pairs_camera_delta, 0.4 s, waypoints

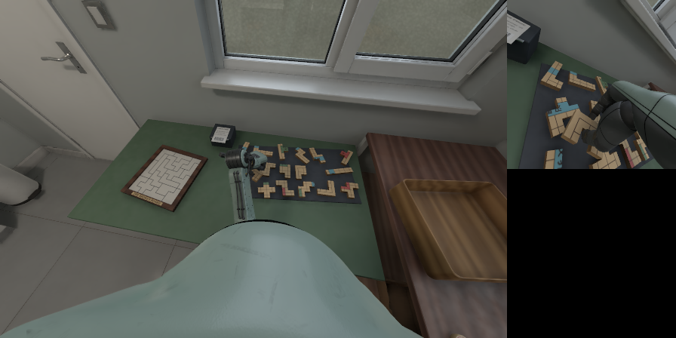R 4 7 855, 1 57 82, 61 -65 45, 10, tips 19 36 148, 21 77 150, 8 54 76, -14 52 68. Base. Camera 781, 0 -57 -82

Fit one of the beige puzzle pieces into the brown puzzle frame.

position x=-166 y=+8 z=-5 rotation rx=+0.0 ry=-17.0 rz=-23.3 grip=-10 thumb thumb_x=+2 thumb_y=+21 thumb_z=-7 index index_x=+3 index_y=-21 index_z=-7 middle middle_x=+0 middle_y=+0 middle_z=+0 ring ring_x=+0 ring_y=+0 ring_z=+0 | base forward=+0 left=+0 turn_left=+0.0
